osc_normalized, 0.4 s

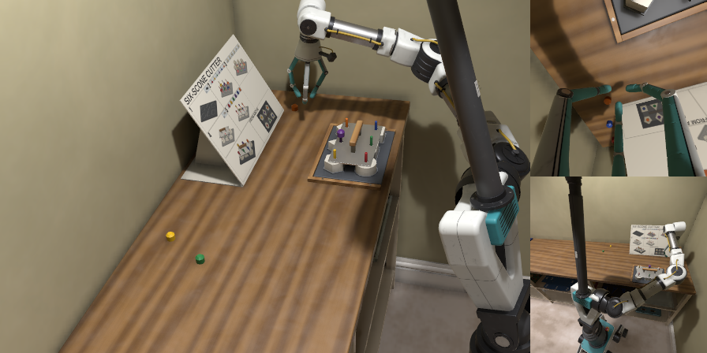R 778 -406 84, 12 -1 -99, 55 83 6, 33, tips 0 -23 199, 20 11 199, -20 12 199. Base. Camera -119 1110 1074, 47 -66 -59, -84 -53 -7

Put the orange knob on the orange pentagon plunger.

[0.266, -0.166, -0.164, 0.011, -0.028, -0.082, 0.63, 0.000, 0.000, 0.000, 0.000, 0.000, 0.000, 0.000, 0.000, 0.000, 0.000, 0.000, 0.000]
